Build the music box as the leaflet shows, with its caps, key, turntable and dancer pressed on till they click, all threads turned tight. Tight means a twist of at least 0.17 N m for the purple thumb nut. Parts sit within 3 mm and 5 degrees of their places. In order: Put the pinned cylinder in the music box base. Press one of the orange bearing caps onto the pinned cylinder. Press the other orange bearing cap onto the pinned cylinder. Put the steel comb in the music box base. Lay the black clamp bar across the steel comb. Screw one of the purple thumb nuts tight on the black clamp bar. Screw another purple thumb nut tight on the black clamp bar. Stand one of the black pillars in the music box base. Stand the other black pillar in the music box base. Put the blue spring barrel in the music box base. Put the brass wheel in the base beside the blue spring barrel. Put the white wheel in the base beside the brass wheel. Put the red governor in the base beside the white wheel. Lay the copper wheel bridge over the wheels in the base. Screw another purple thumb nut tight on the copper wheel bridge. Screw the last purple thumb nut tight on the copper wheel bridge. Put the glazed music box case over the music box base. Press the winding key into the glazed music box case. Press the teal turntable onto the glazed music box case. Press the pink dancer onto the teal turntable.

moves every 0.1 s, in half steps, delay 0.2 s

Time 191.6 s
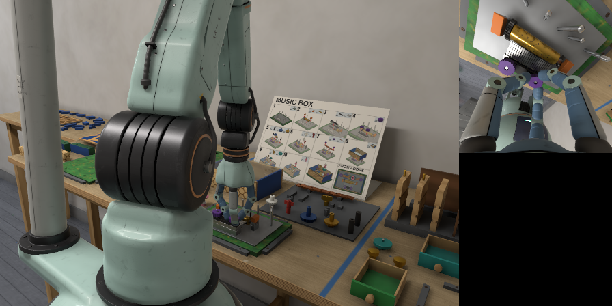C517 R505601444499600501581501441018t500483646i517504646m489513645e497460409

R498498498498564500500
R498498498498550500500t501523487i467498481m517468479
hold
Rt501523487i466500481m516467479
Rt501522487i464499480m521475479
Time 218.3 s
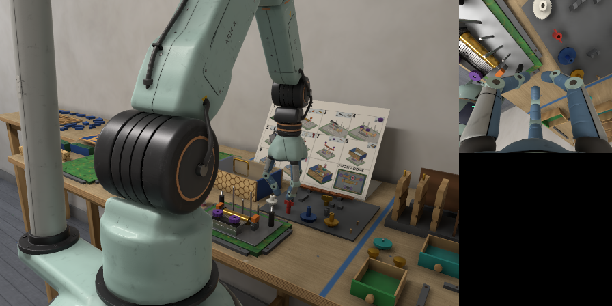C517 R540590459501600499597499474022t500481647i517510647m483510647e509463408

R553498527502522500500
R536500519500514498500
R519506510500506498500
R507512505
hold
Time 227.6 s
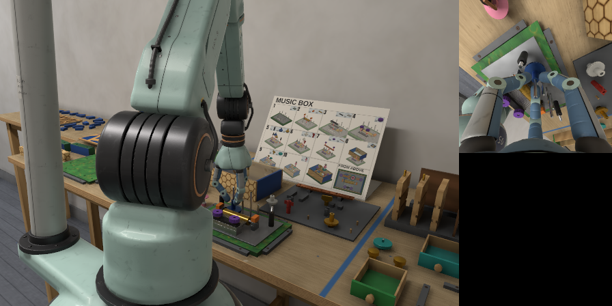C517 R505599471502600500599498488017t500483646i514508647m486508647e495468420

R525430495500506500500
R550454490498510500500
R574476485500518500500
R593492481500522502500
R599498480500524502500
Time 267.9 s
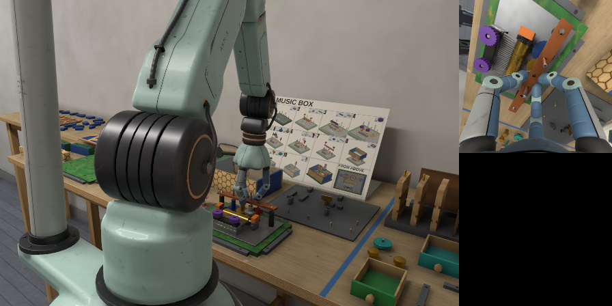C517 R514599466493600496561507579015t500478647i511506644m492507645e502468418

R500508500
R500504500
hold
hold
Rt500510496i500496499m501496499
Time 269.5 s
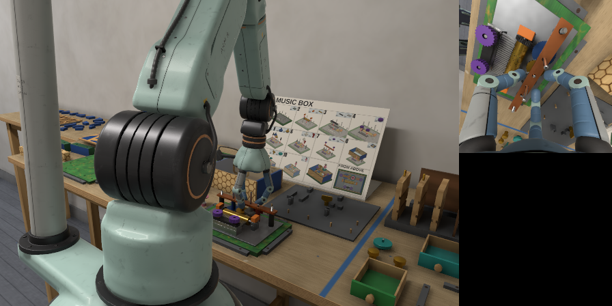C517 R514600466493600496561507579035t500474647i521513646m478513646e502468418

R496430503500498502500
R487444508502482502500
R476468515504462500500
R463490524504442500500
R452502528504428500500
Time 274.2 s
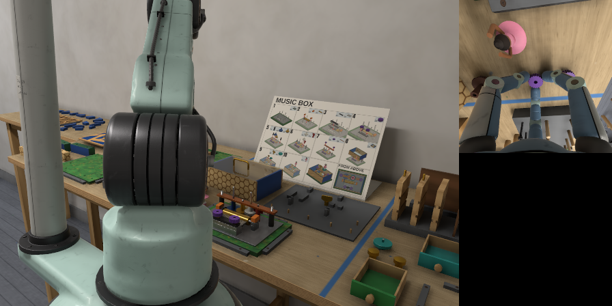C517 R466612497501600500405501470024t500481647i518511647m483510647e474487437

Rt500507496i490494495m509495495
Rt500512494i485491492m514492492
Rt500509496i488493494m511494494
Rm510494495
hold
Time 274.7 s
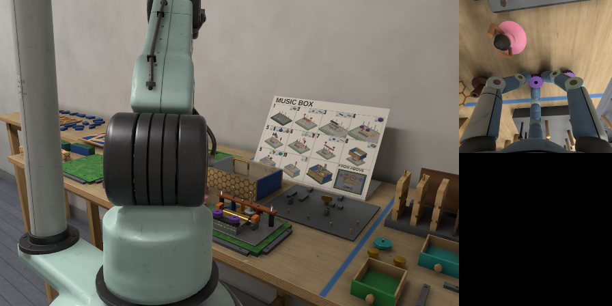C517 R466612497501600500405501470020t500483646i516510646m485509646e474487437

Ri489492494
hold
hold
R500482500
R502460500
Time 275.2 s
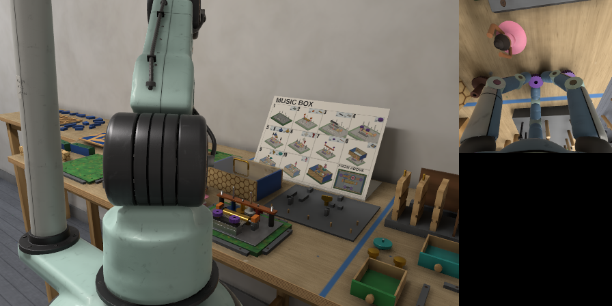C517 R466612497501600500405501470020t500483646i516510646m485509646e474487437

R504434499
R509418495500498500500
R526426483500484500500
R546446469500468500500
R568458458498454500500
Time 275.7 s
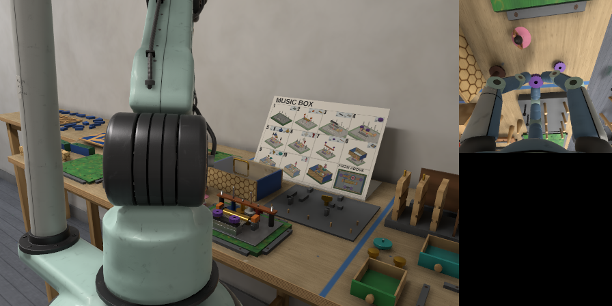C517 R468596495501600501406501466020t500483646i516510646m485509646e476476429

R581464447498446500500
R585470446498444500500t500510496i488492494m510494495
R579474449498448500500t500511495i486491492m512493494
R563486459498454500500t500512494i484490491m513492492
R544502471500464500500t500513494m514491492
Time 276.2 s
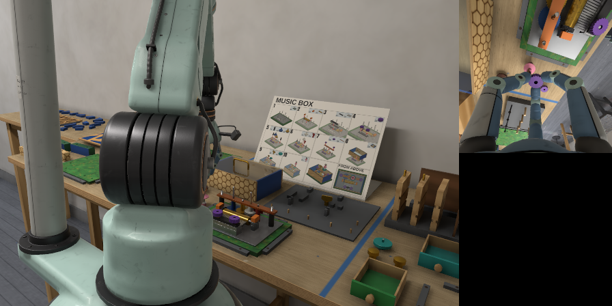C517 R487587483501600501428501430020t500483646i516510646m485509646e484467420

R528518481500478500500t500509496i489493494m509494495
R520528488498492498500
R511532493m509495496
R504528497i489492494
R500518498
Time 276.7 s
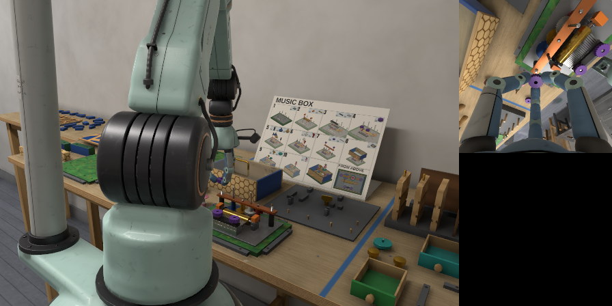C517 R496590477501600500446501416020t500483646i516510646m485508646e490464417

hold
hold
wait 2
R500504502502498500500
R498508502502498502500
R498512500
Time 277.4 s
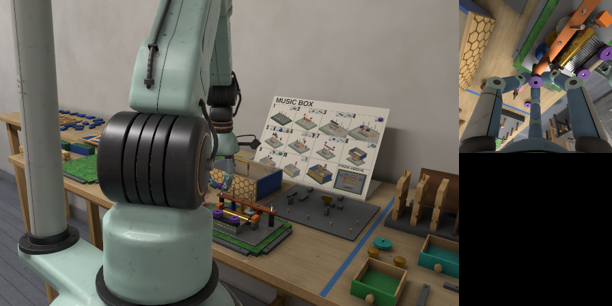C517 R497593477501600500446501416020t500483646i516510646m485509646e490466419

R500512500
R500512500
R500510500
hold
Ri488492494m511494495
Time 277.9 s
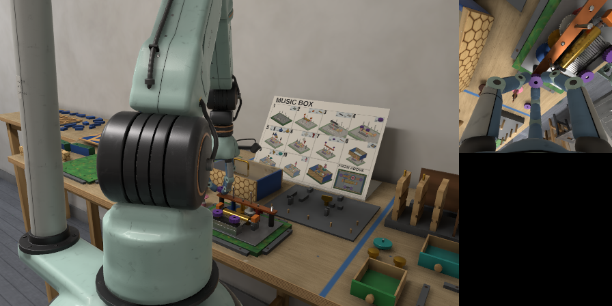C517 R496596477500600501446501416020t500483646i516510646m485509646e491467420

hold
hold
R498502500500546500500i489492494m510494495
R498502498500592500500
R498502498500610498500i488492494
R498502500499610496500t500512495i486492493m511493494
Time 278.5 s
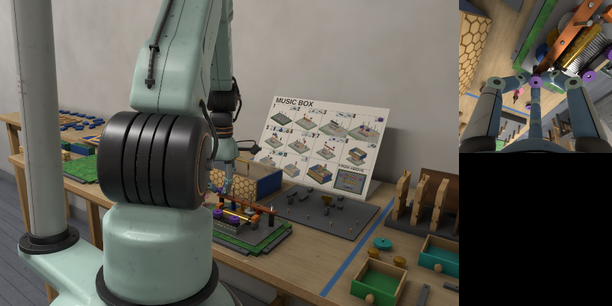C517 R496597477500600501436501423019t500482646i516509646m485509646e491468421

R496502500497610492500t500513494i484492492m513492493
R496502501497612492500t500514493i484491491m513492492
R498502502499612492500
R498502500503610494500m513493493
R498502500506610497500
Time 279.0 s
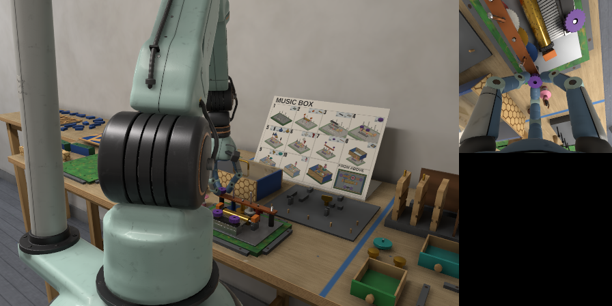C517 R496597477505600498403505525019t500481647i516508646m486507645e489469422

R500500500506610497500
R500500500506610501500i486492493
R500502500509610505500
R500500500509610505500
R500500500505612505500
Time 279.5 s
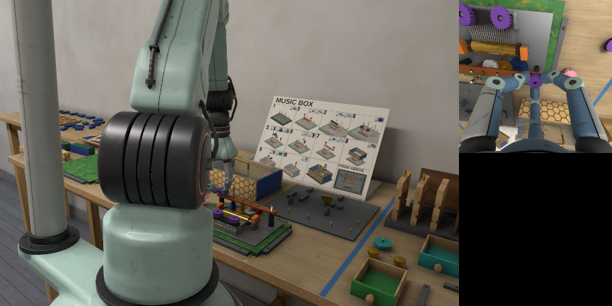C517 R496597477504600497462504592019t500482646i515508645m485508646e489469422

R500502500503610504500
R500500500502604502500i486490492m514492492
R500500502500566500500
hold
hold
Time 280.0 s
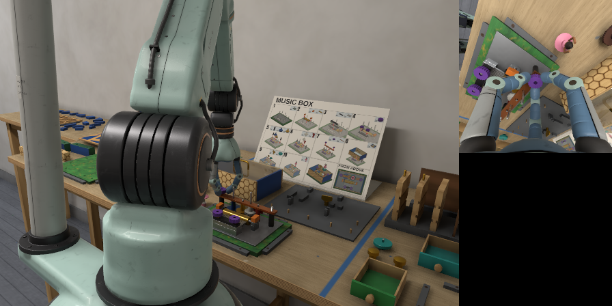C517 R497597477500600501558499581019t500482646i515509646m485508646e491468421

hold
Rt500507497i493495496m507496496
Rt500501500i499500500m501500500
R498500502500496500500t500498500i502501500m498501500
R498500502500488500500t500496500i504502500m497502500
R500500502500452500500
R500500500500414500500
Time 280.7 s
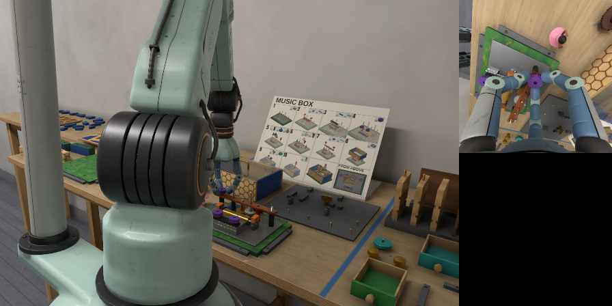C517 R496597477500600501564500577024t500480646i517510646m482509646e491468421

R500496500498396498500
R498490500497392496500t500499500m498501500
R498486502493390495500i501501500
R498486502491390495500t500499500
R498492500492392497500t500499500m499501500
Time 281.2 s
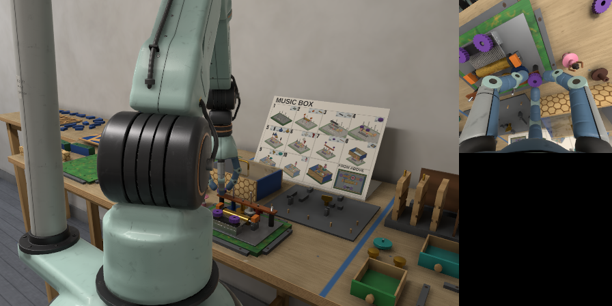C517 R496595477502600499487501599029t500477646i520511646m481511646e490467420

R498498500494392501500
R500500498494390503500
R500502498494390503500
R500506498497392506500
R500512498501390510500
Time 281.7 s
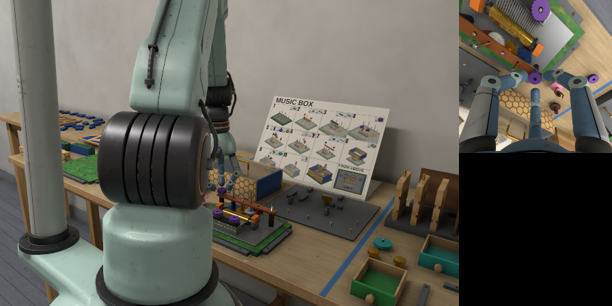C517 R496594477505600497409506542031t500476646i520512646m479512646e489467420

R502512498503392510500
R502512498503392506500
R500508500503390504500
R500504500502398502500
R500500500500436500500
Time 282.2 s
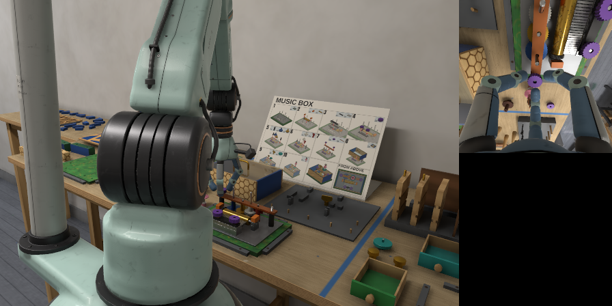C517 R496597477500600501423500436031t500476646i520512646m479512646e491468420

hold
R500500500500496500500
hold
hold
Rt500504500i497498500m503498500
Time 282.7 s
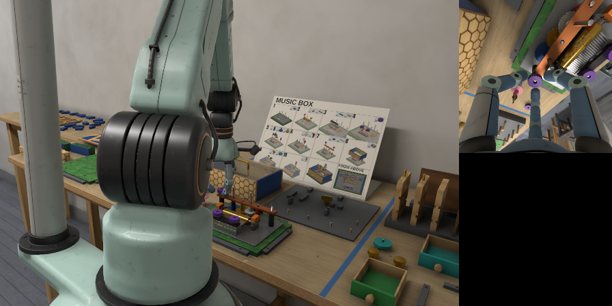C517 R496597477499600501444501417031t500476646i520512646m479512646e491468421

R500500500500502500500
Rt500504500m503498500
R500500500500502500500t500504500i497498500m504498500
R500500498500504500500t500499500i497498500
R500500498500510500500i497498500m504498500
R498500500500546500500i501500500m504498500
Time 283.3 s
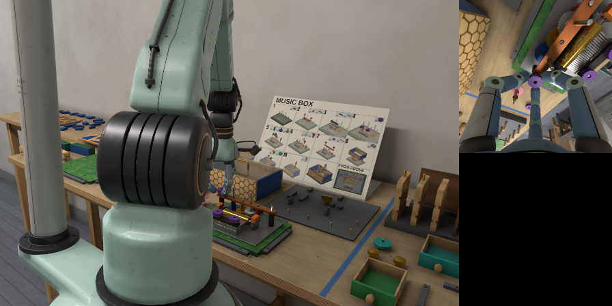C517 R496597477499600501442501418023t500480647i517510646m484509646e491468420

R498500502500586500500t500505498i496498498m504498498
R500500502499604496500t500512496i488493494m511494494
R500500502497608494500t500518492i480489488m517489488
R498500502497608492500t500518491i479488487m518487487
R500500502497608492500t500517492i481488488
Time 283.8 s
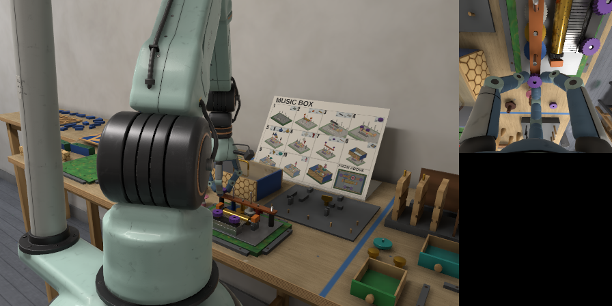C517 R496597477501600500405501468020t500480646i515509646m487510646e490468421

R500500500501610492500m516487489
R500498500505610495500
R500498500506610497500
R500498498506610497500
R500498498506610501500
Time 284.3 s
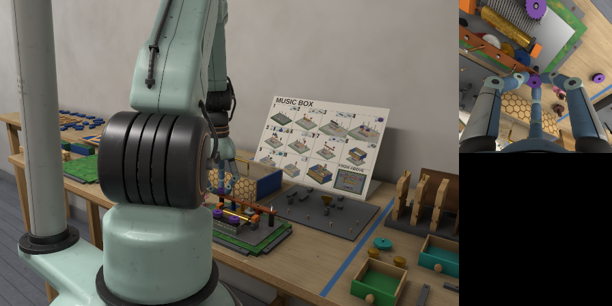C517 R496597477505600497423506563018t500480646i514509645m487509645e489469422

R500500498507610505500
R502498496507608505500t500518491i483489489m516486488
R500498496507610505500
R500500498503610504500
R500498498502600502500
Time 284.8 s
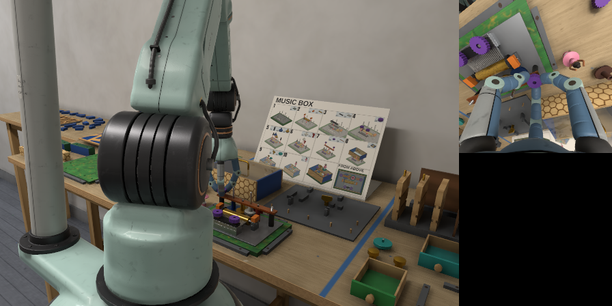C517 R497597477501600500513500599018t500481646i513509645m487509645e490468421

R498498498500566500500i484487489m517485488
hold
hold
hold
Rt500509496i492493495m509492495
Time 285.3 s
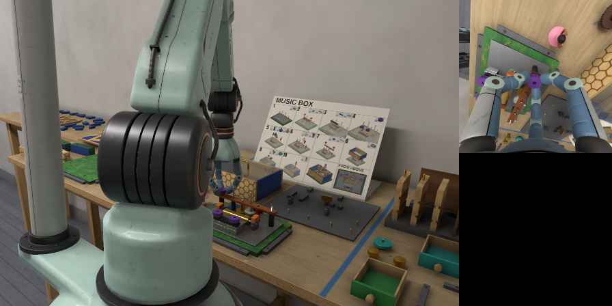C517 R497597477500600501566499575019t500481646i513510645m486509646e491468421

Rt500499500i499500500m501500500
R498498500500496500500t500498500i502501500m498501500
R498498500500488500500t500496500i503501500m497501500
R498500500500452500500
R498498500500414500500t500499500
R498494500498396498500
R498490502497390496500m500500499
R498488502493390495500
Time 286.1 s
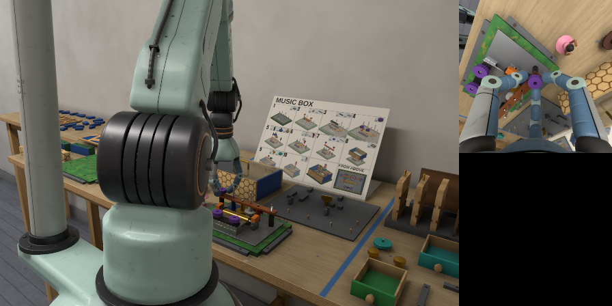C517 R496597477500600501538499593026t500477646i517511646m482511646e491468421

R498488502491390495500
R500492500492390497500t500499500i502501500m498501500
R500496500494392501500i503501500m497501501
R500500498494392503500i503500501
R500502498494392503500t500499500
